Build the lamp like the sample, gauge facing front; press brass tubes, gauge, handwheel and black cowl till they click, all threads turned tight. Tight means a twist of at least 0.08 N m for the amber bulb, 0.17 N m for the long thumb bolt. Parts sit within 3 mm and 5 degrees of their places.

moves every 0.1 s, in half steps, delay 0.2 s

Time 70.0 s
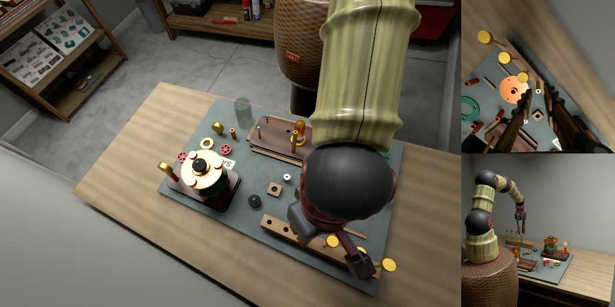C559 R519627271499600500410499457026e541508362

R499524506
R501514504
R501506504
hold
hold
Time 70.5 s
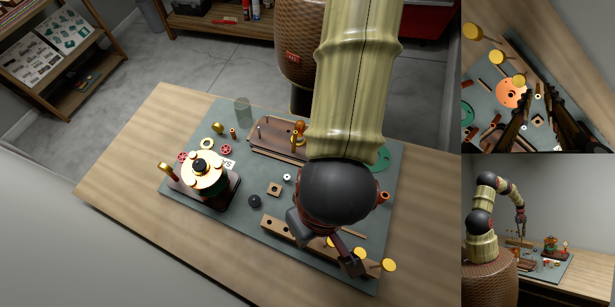C559 R519634271500600500410500457026e540512361

hold
R500496503500500500474
hold
hold
hold
hold
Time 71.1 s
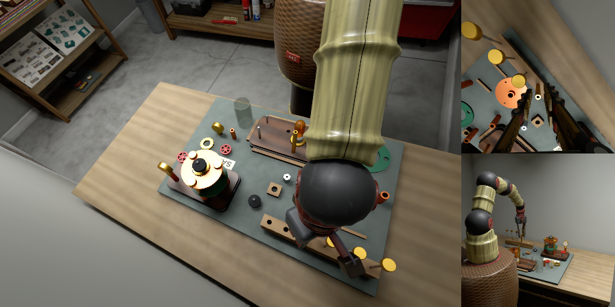C559 R519634271500600500410500457026e540512361

hold
hold
hold
hold
hold
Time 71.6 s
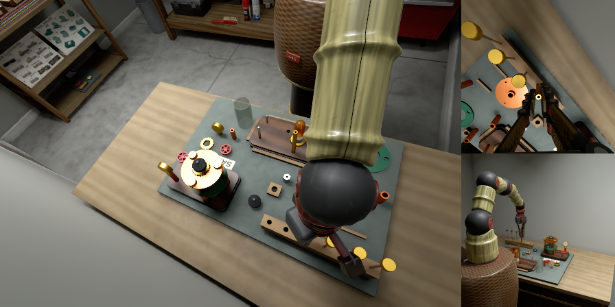C559 R519634271500600500410500457010e540512361

R501484504
R501456504
R500426503
R499402506
R499392511
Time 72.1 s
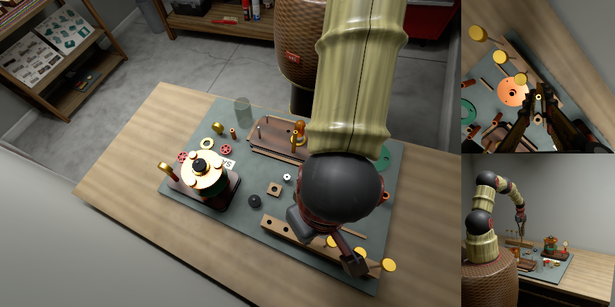C559 R519629271500600500410500457009e540510362

R499388521
R499398543
R498418569
R496442592e504448559
R494468606e504456564
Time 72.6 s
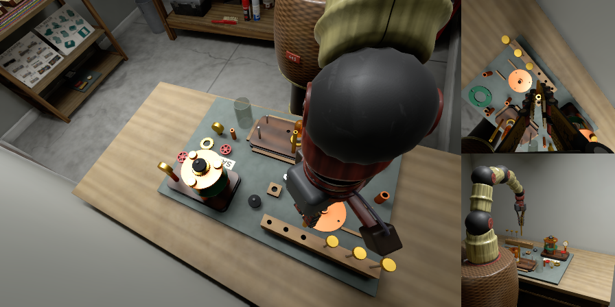C559 R519603277500600499410499457008e542492370

R495486613e504462564
R495492613e505462566
R495494613e506466567
R495494613e508470569
R495492613
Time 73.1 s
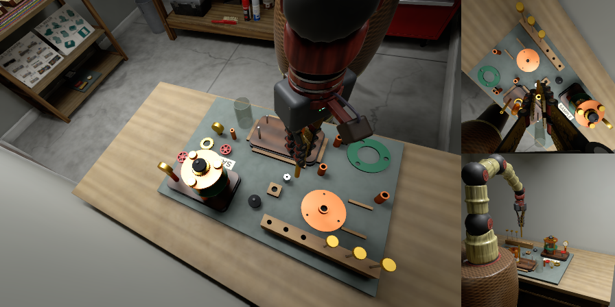C559 R518597305500600499410499457008e544477392

R495492613
R495494613
R495500613505500496500
R496514608506500492500
R496544589508500491500
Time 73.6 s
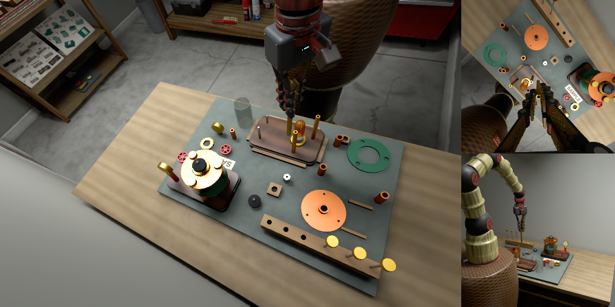C559 R516596334500600499410500457008e548468413

R498574569506500492500
R499588543506500492500
R499584524504500492500
R500570513504500492500
R500552510502500493500
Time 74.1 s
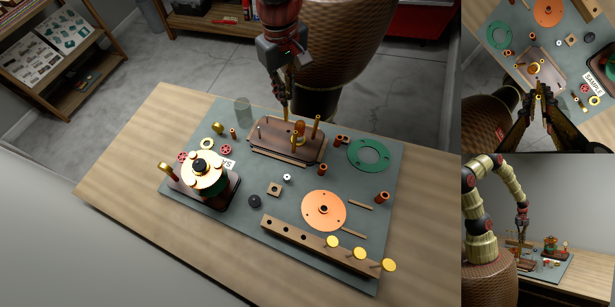C559 R516613352508600505410509457008e545470417

R502536509502500493500
R502520506502500493500
R501506504
hold
R500496503
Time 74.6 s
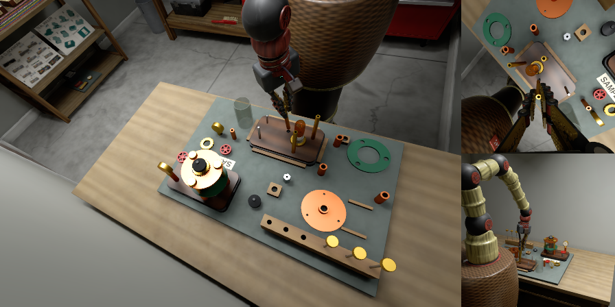C559 R516625353515599507411517458008e539477409

hold
R501500502
R501506502
R503510503498500501500
R503510503
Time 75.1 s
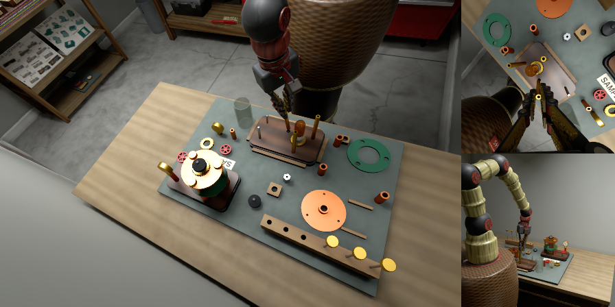C559 R516625353515599507411517457008e539478409

R501508502
R500504503
R498502504
R497500503
hold
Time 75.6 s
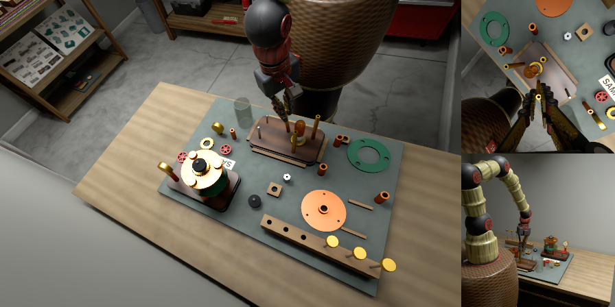C559 R516628353514599507411516457008e538479407

R498500501
R503502503498500504500
R508502506495500509500
R516502510490500516500
R521504513488500520500
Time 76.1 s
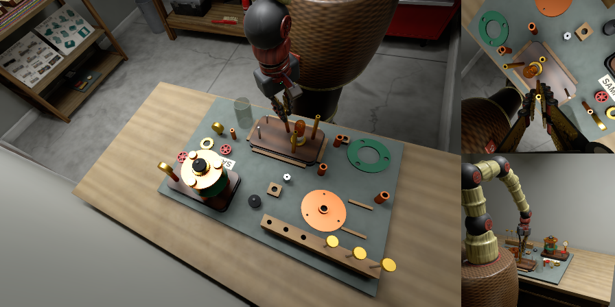C559 R516628353513599507411515457008e538480407

R520504512491500518500
R512504508
hold
Re494500489
hold
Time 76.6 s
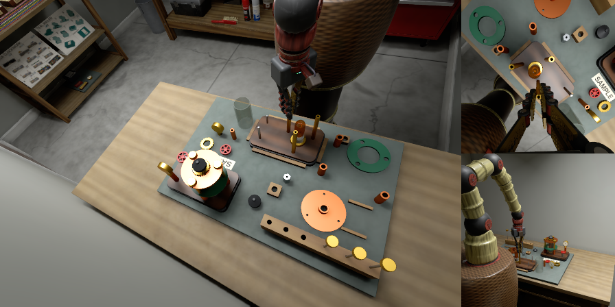C559 R520628355500600500410500457008e545476413

hold
R504498505497500503500
R502494506
R493488501504500492500
R481484495510500481500
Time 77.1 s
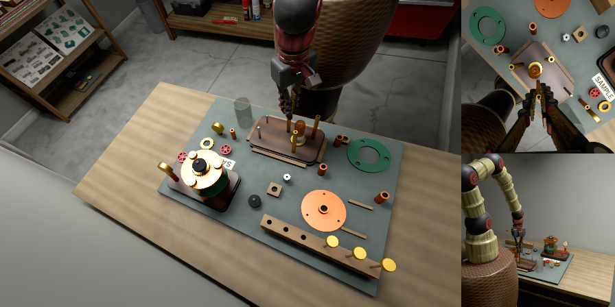C559 R520628355500600500410500457008e545476412

R477486491511500478500
R481492493509500482500
R492494499
hold
hold
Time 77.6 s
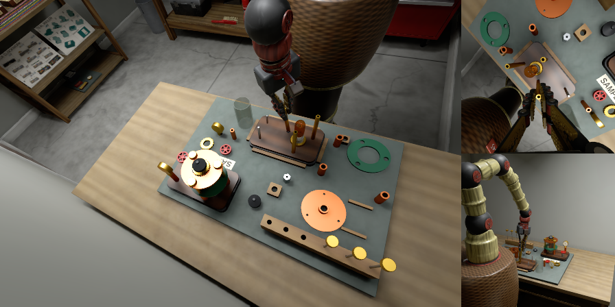C559 R516626353515599507411516457008e539477407

hold
R500498503
R501502502499500498500
R503506503
R501508504
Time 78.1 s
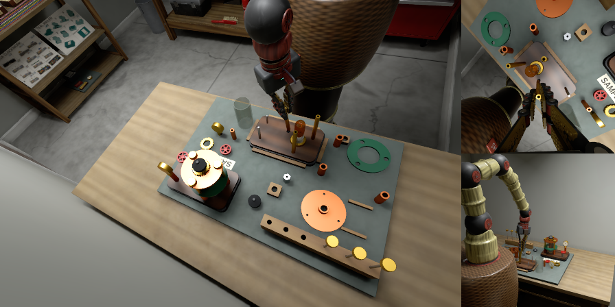C559 R516626353514599507411516457008e538477407

R500504503
R500502503
R498500501
R497500503
R497500503
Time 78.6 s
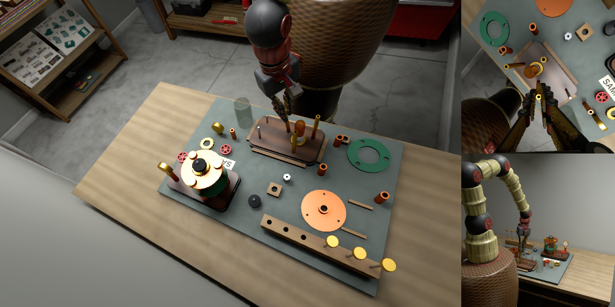C559 R516628353515599507411516457008e538478406

R500500503498500501500
R508500506496500508500
R516502510493500516500
R521502513490500519500
R521504513490500519500
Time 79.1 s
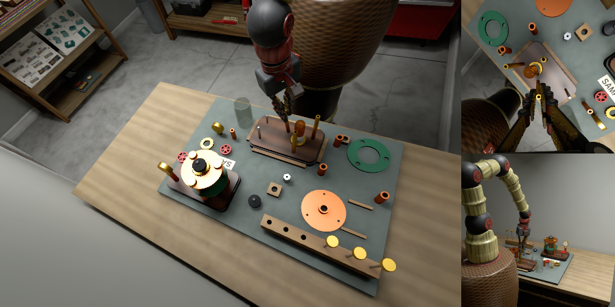C559 R517628353511599505411513457008e538478407

R513506510493500511500
hold
hold
R503498503498500501500
R502492506
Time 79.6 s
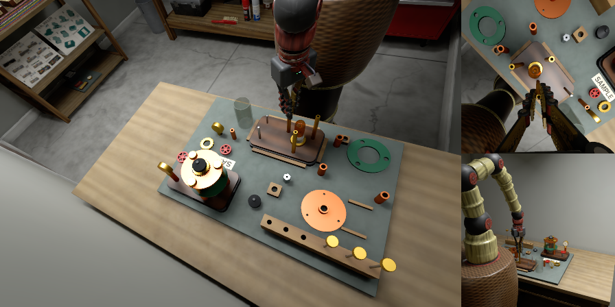C559 R520628355500600500410500457008e545475412

R494488502502500493500
R483484496509500482500
R478486492511500478500
R481490493509500482500
R490494498505500491500
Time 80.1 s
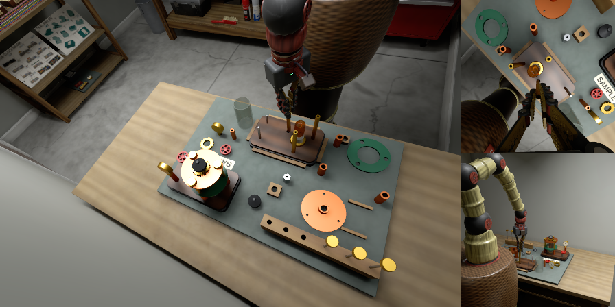C559 R519627354506600502410506457008e542475410

hold
hold
hold
R501500504
R501504504497500500500
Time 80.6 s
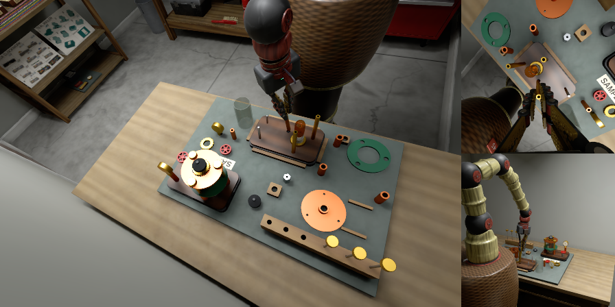C559 R516626353514599507411516457008e538477407

R501506504
R501506504
R500504503
R500502503
R498502501
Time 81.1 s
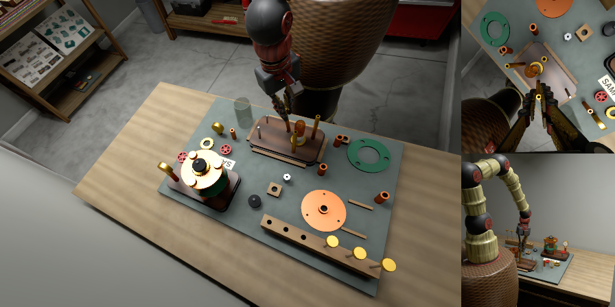C559 R516628353514599506411515457008e538477407

hold
R498500501
R500500503
R507500505496500508500
R515502508493500516500
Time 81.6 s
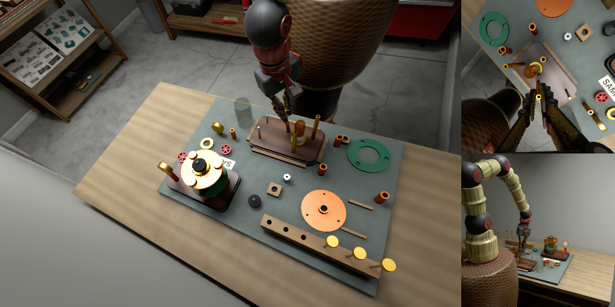C559 R516629353515599506411516457008e537478406

R520502512491500520500
R521504513490500519500
R513504510493500511500
hold
hold
